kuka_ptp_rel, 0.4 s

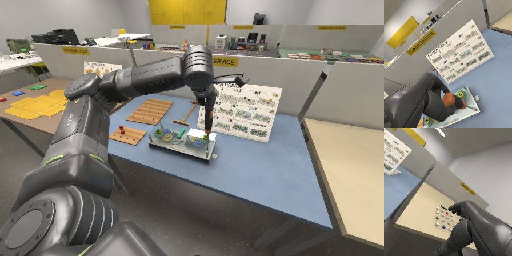R joints -32 64 46 131 58 -52 23, 405 -412 222, 42 2 -91, 91 4 42, 96, tips 15 -12 123, 21 106 124, 4 106 125, -13 107 122, -28 104 102. L joints 105 59 -82 119 68 -96 77, 460 267 292, 1 0 -100, -93 -36 0, 12, tips 15 -26 124, 15 -61 125, 7 -45 62, -11 -43 56, -22 -42 51. Torso joints 290. Base. Head 37 38. Camera 80 51 590, 60 47 -64, 60 -80 -3

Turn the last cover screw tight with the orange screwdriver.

R: PTP_REL {A1 -0.02, A2 -0.02, A3 -0.15, A4 -0.10, A5 -0.06, A6 0.14, A7 -0.05}
L: PTP_REL {A1 -4.47, A2 8.17, A3 4.77, A4 -3.59, A5 12.81, A6 21.12, A7 -43.23}
L: GRIP(0.0)
